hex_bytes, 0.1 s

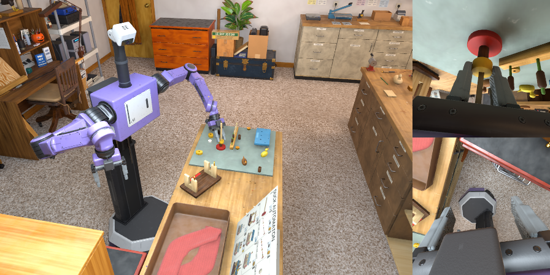R -372 797 899, 0 100 0, -91 0 -40, 94. L 81 1056 1547, 27 81 -53, 89 -1 45, 31. Base. Camera 1130, 0 56 83, 100 1 0

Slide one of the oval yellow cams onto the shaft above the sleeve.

800800800800800800000800800800800800800839800800800
